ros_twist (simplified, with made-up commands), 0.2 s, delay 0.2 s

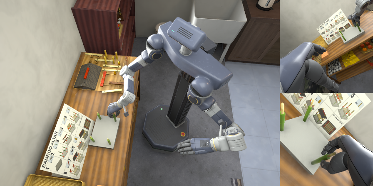R 507 -95 122, 2 1 -100, 90 -44 2, 13, tips 15 34 124, 24 62 125, 6 61 125, -10 43 56, -22 42 51. L 313 409 395, 19 -15 -97, -77 60 -24, 96, tips 15 12 123, 21 -106 124, 4 -106 125, -13 -107 122, -28 -104 102. Base. Camera 683 496 1374, -30 -44 -85, -83 56 0

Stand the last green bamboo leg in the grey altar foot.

right_twist: {linear: {x: -0.002, y: 0.003, z: 0.059}, angular: {x: -0.02, y: 0.05, z: 0.00}}
right_gripper: {position: 0.015}
right_thumb: {thumb_x: 0.000, thumb_y: 0.000, thumb_z: 0.000}
right_index: {index_x: 0.000, index_y: 0.000, index_z: 0.000}
right_middle: {middle_x: 0.000, middle_y: 0.000, middle_z: 0.000}
right_ring: {ring_x: 0.000, ring_y: 0.000, ring_z: 0.000}
right_little: {little_x: 0.000, little_y: 0.000, little_z: 0.000}
left_twist: {linear: {x: 0.000, y: 0.000, z: 0.000}, angular: {x: 0.00, y: 0.00, z: 0.00}}
left_gripper: {position: 0.096}
left_thumb: {thumb_x: 0.000, thumb_y: 0.000, thumb_z: 0.000}
left_index: {index_x: 0.000, index_y: 0.000, index_z: 0.000}
left_middle: {middle_x: 0.000, middle_y: 0.000, middle_z: 0.000}
left_ring: {ring_x: 0.000, ring_y: 0.000, ring_z: 0.000}
left_little: {little_x: 0.000, little_y: 0.000, little_z: 0.000}
cmd_vel: {linear: {x: 0.000, y: 0.000}, angular: {z: 0.00}}
